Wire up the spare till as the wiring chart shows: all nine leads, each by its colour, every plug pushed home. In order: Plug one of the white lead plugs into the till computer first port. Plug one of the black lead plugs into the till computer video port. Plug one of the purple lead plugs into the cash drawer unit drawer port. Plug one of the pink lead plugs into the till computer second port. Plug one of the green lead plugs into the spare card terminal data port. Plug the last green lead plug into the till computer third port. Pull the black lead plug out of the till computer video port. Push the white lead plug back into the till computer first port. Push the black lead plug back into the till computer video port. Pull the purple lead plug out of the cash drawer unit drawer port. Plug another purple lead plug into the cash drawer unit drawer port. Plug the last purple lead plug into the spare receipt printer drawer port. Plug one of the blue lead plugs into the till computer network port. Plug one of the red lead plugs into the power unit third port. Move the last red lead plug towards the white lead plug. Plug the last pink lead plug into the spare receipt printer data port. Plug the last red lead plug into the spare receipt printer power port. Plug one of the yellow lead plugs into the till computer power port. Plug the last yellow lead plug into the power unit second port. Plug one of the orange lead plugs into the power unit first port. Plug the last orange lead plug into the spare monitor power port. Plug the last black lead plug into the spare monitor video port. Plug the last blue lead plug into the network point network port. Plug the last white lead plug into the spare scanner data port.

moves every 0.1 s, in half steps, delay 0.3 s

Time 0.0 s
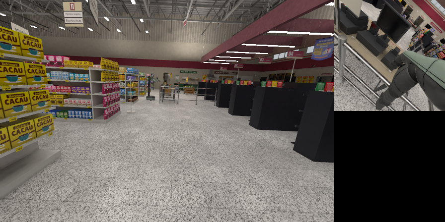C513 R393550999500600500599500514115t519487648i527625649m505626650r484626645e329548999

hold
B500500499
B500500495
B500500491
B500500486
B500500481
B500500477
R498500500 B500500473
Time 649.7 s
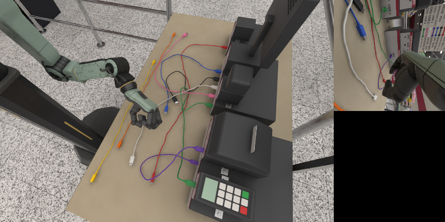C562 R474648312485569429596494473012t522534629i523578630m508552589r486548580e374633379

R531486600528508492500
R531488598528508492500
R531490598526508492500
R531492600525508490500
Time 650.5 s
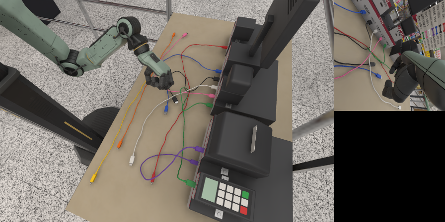C562 R487642357488591461591495460012t522534629i523578630m508552589r486548580e389630384

R529496598525508488500
R529498598525508488500
R529500598523506488500
R527502596523506486500
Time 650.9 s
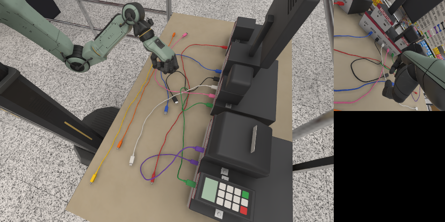C562 R493641380494598480589496454012t522534629i523578630m508552589r486548580e394628389

R527504598523508486500
R527506598523508486500
R529506596523506486500
R529508596523506486500
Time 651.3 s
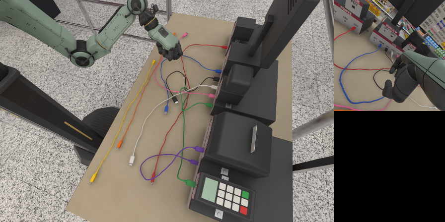C562 R500641403502600497586497448012t522534629i523578630m508552589r486548580e398626395

R527512598523506484500
R525514599523508484500
R527516596523508484500
R527522596521506483500
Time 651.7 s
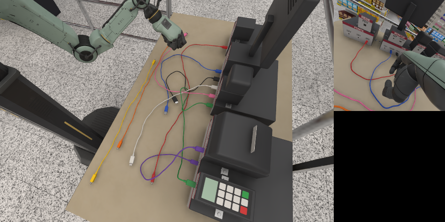C562 R507643426512598514582498443012t522534629i523578630m508552589r486548580e400624401

R526528594519506485500
R526534592515506487500
R524544583509502491500
R518554561506500496500
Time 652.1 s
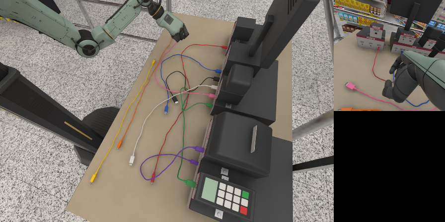C562 R513647449524593529578499438012t522534629i523578630m508552589r486548580e401622407

R511550537502500498500
R505526514
hold
hold
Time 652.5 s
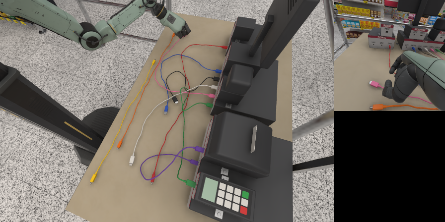C562 R518656467530589535577499436012t522534629i523578630m508552589r486548580e405618415

hold
hold
hold
R500500500
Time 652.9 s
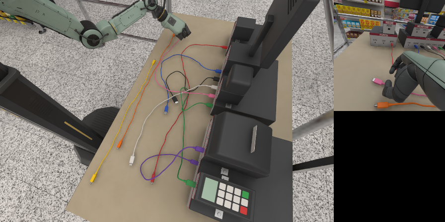C562 R519660469531588535577499436012t522534629i523578630m508552589r486548580e405617416

R502500500
hold
R500500500
hold
R500500502
R505508514500504500500
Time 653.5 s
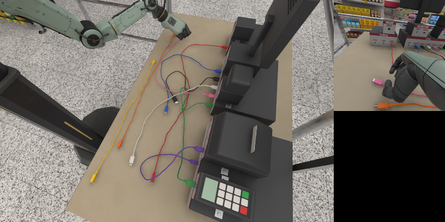C562 R519660469531588535577499436012t522534629i523578630m508552589r486548580e405617416

R512516529500510500500
R514524531500514498500
R512530525500512498500
R505530516500510500500
R503526508500508500500
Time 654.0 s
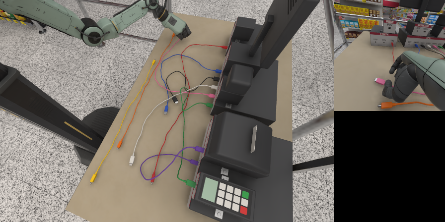C562 R520662472532588534574499433012t522534629i523578630m508552589r486548580e408615419

R500520504
R500518502
R500510500
hold
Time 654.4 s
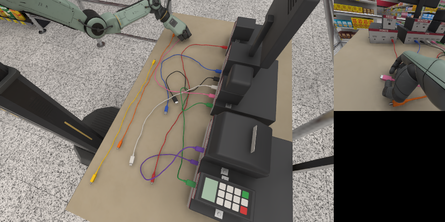C562 R522668476535588531569498427012t522534629i523578630m508552589r486548580e411609425

R500508500t499499501
hold
Rt499500501i500499500
Rt499504501i500496500
Ri500495500
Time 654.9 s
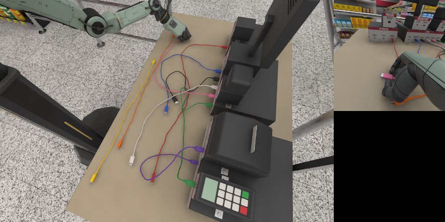C562 R522670477536588532568499427011t523535628i523578630m508552589r486548580e412609425

Ri500495500
Ri501495500
Ri501495500
R502508496t499498500i500498499
Rt500507496i501492495m500500498r500500497
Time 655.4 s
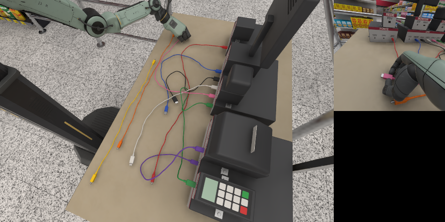C562 R522670477536588532568499427005t523539628i524573631m508552589r486548580e412609425

Rt501516492i503486491m500500496r500500496
R498508498t501520491i503483490
Rm500500496r500500496
R500506498t501520491i502481489m500500496
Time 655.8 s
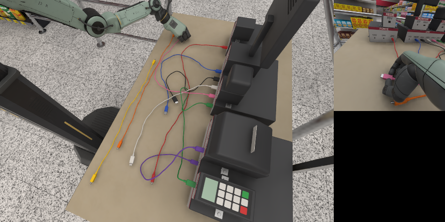C562 R522670477536588532568499427004t524539627i524570629m508552588r486548578e412609425

Ri498481489m500500496r500500497
Rm500500496r500501497
hold
R497490492m500500496r500501497
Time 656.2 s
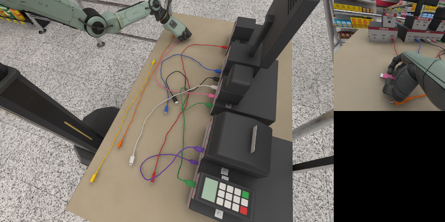C562 R522670477536588532568498427003t523540628i526570630m508553583r486549574e412609425

R495468484
R496446466t503518490i504482489m500501497r500501497
R490440447500502500500t503520489i504480488
R487442429500508500500r500501498
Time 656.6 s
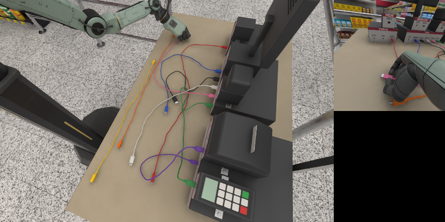C562 R522668476535588531568498427003t523540628i524571631m508553578r486550570e411610425

R486448417500518500500m500501499r500501499
R488454407500522500500
R485460403500524500500
R485464401500524500500
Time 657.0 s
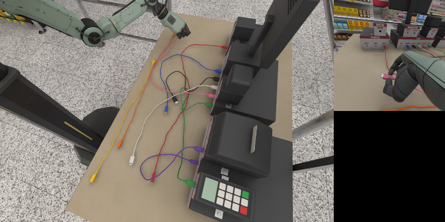C562 R520655462537588530565498424003t523540628i525570631m508554576r486551568e407616417

R485468399500524500500
R485472399500524500500
R485474399498524500500
R487476397498524500500
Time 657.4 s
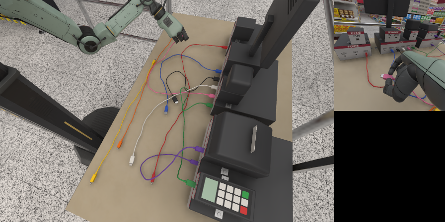C562 R517646441542587524551499414004t523540628i525570631m508554576r486551567e403620410

R487478397500524500500
R487480397500524500500
R489482397498526500500
R489484395498526500500
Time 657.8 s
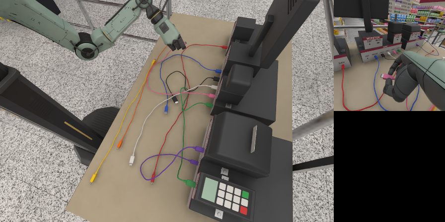C562 R514640417546587516534499406004t523540628i525570631m508554576r486551567e401623403

R489486395498524500500
R491486396498524500500t504518491i503482489
R491486396498524500500t504519490i503481488
R491488396500524500500t504520489
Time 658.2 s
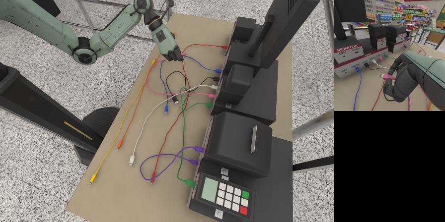C562 R512636394549587507516499401004t523540628i525570631m508554576r486551567e401624397

R493490396500524500500t502519490i504483489
R495492396498524500500t501516492i503485491
R495492394498524500500
R497492394498524500500
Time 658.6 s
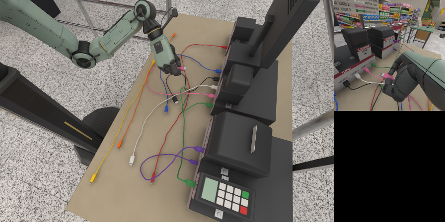C562 R510634370549587499498500400004t524540628i524570631m508554576r486551567e402624391

R499496396498524500500t502519490i504483489
R499498396498524498500t502521489i504481488
R503498396498524498500
R507502397500522500500
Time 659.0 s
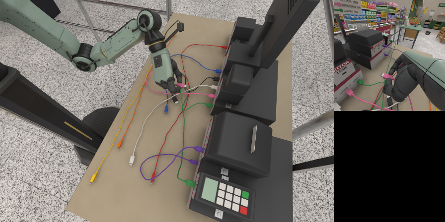C562 R509632346548587490480499402004t524540628i524570631m508554576r486551567e406623384

R511504397500518500500
R515510399498510500500
R523514402498504500500
R531518420
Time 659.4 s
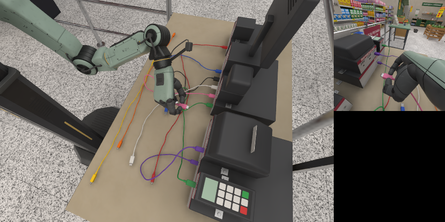C562 R511632322546587482464499407004t524540628i525570631m508554576r486551567e413619376

R536522445
R528518472
R513506491
hold
